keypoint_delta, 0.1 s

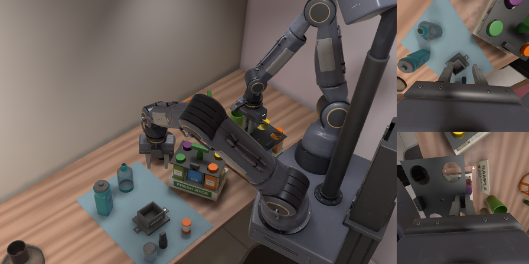R 225 1148 1246, 0 100 1, -69 -1 73, 11. L -96 1131 1040, 0 100 0, 100 0 1, 46. Base. Camera 2092, 2 68 73, 100 -4 0

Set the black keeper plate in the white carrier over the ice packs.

R504501512493500507508500492 L500500500 B500500500
